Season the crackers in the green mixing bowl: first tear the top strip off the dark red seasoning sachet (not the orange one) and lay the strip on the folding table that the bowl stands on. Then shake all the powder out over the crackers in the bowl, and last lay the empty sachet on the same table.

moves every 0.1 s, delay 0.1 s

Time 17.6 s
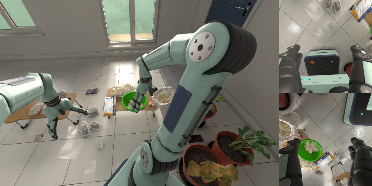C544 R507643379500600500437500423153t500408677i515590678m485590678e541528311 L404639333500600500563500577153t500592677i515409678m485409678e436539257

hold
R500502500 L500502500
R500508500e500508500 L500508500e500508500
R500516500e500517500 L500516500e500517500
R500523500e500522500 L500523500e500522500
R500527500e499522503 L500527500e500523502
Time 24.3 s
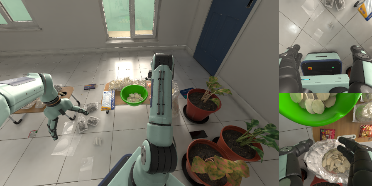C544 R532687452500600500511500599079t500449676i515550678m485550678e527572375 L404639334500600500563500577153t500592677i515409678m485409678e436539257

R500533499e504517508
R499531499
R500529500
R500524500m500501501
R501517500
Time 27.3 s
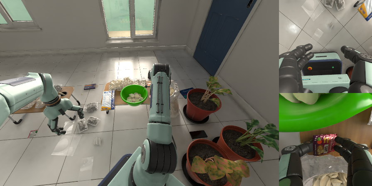C544 R533710457500600501503499600052t500463676i515538678m485537677e528589384 L404639333500600500563500577087t500559677i515450678m485450678e436539257

R500499508500493500500t500509499i500491499m500493499 Lt500501500i500503500m500503500
R499499507499493500500t500508499i500492499m500492499 Lt500494499i500508499m500508499
R500498508500492500500t500508499i500492499m500492499 Lt500498500i500500499m500500499
R500498508500492500500t500507499i500493499m500493499 Lt500496500i500498500m500498500
R500497507500493500500t500496502i500502501m500503501 Lt500499500
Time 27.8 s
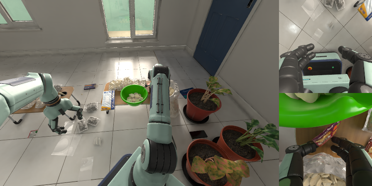C544 R533709461500600500490500599029t500475674i515526677m485526676e529593385 L404639333500600500563500577073t500551677i515456678m485456678e436539257

R499498507500493500500t500497503i500501502m500501502
R499497507500494500500t500500502i500499502m500499502
R499497505500495500500t500503501i500495501m500496501
R499496503500496500500t500505500i500495500m500493500
R499496501i500496500m500495500
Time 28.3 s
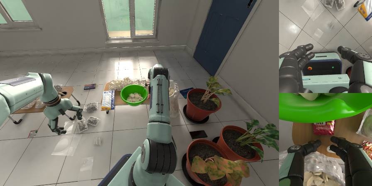C544 R532708464500600500479500598027t500476676i515524678m485525678e528596386 L404639333500600500563500577075t500550677i515452678m485452678e436539257

R499496499t500504499i500496499m500497499
R499495496t500510497i500492498m500494498
R498493496t500501500i500499500m500499500
R497490498t500497501
R497487499t500494502
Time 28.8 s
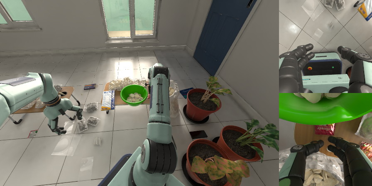C544 R531705463500600501476500597010t500485675i515516677m485517677e528593385 L404639333500600500563500577075t500550677i515452678m485452678e436539257

R497486499t500496501
R498488499t500497501
R499492500
R499495500t500500501
Rt500502499
